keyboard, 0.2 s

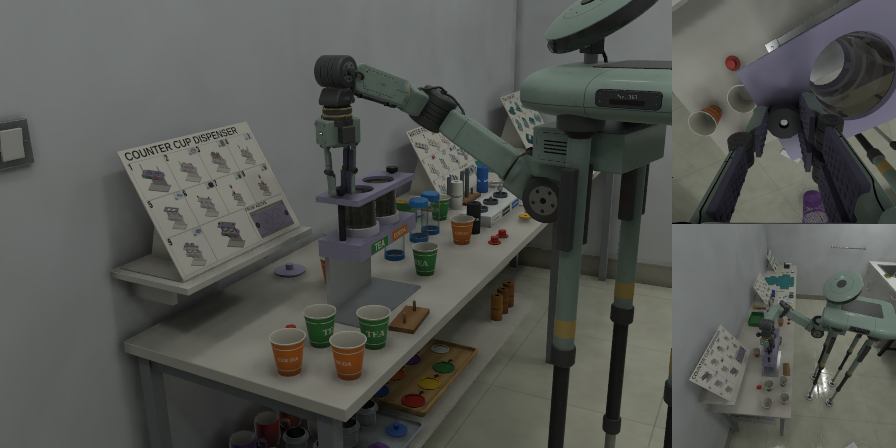R -7 356 1444, -1 100 0, 87 0 50, 27. Base. Camera 682, -1 29 96, 100 4 0

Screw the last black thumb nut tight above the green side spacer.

> e22 x16
